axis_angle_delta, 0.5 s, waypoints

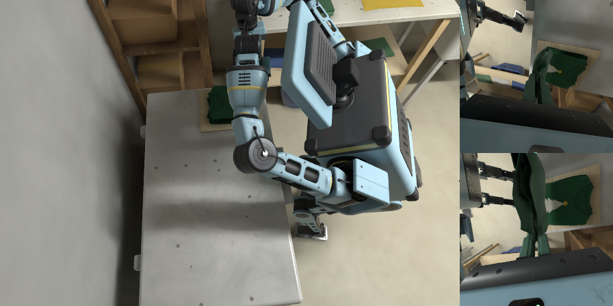R 447 -188 1085, -19 19 -96, 95 29 -13, 7. L 416 -54 1099, -11 -22 -97, 97 16 -15, 7. Base. Camera 352 672 1940, 11 -46 -88, -98 -18 -3

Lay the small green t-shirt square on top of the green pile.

right position: -0.3 -1.7 -0.6; rotation: -0.33 0.87 -0.36 2.7; gripper: 0.4
left position: -0.1 -1.8 -0.7; rotation: -0.17 0.92 -0.35 2.7; gripper: 0.6
base: 0.0 0.0 0.0
